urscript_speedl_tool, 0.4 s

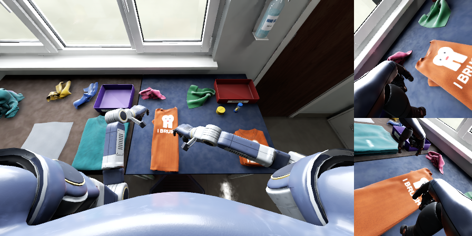R 11 659 240, -22 97 -14, -60 -2 80, 41, tips 15 9 124, 15 85 125, 6 44 74, -10 40 66, -21 40 59. L -197 668 374, -1 100 4, -40 4 -91, 41, tips 15 -9 125, 15 -85 126, 7 -43 74, -10 -41 66, -21 -39 59. Base. Head 0 60. Camera 776, 0 87 50, 100 0 0

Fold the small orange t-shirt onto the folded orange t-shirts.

speedl(in_tool([-0.043, 0.051, 0.025, -0.15, 0.12, 0.54]), a=5) # right
rq_move(147) # right
set_thumb([0.000, 0.000, 0.000]) # right
set_index([0.000, 0.000, 0.000]) # right
set_middle([0.000, 0.000, 0.000]) # right
set_ring([0.000, 0.000, 0.000]) # right
set_little([0.000, 0.000, 0.000]) # right
speedl(in_tool([0.067, 0.043, 0.026, 0.02, 0.38, -0.37]), a=5) # left
rq_move(147) # left
set_thumb([0.000, 0.000, 0.000]) # left
set_index([0.000, 0.000, 0.000]) # left
set_middle([0.000, 0.000, 0.000]) # left
set_ring([0.000, 0.000, 0.000]) # left
set_little([0.000, 0.000, 0.000]) # left
set_base([0.000, 0.000, 0.000])
set_head([0.00, 0.00])
